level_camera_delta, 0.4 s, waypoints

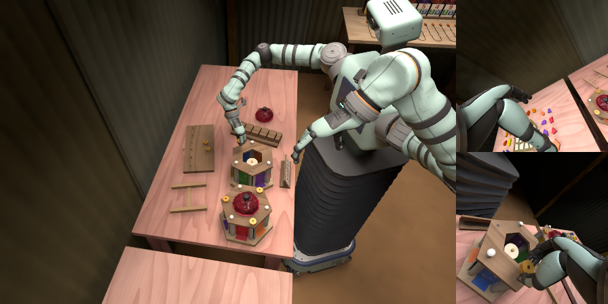R 21 925 869, -1 100 0, 39 0 -92, 20, tips 13 23 104, 20 55 105, 6 55 105. L 172 458 394, 0 100 0, 97 0 24, 81, tips 13 10 103, 18 -89 104, 3 -90 105. Base. Camera 1987, -3 76 66, 100 3 0

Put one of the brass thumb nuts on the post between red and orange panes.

R569488492500449499485t501511498i499494498m500495498 L500500500 B500500500
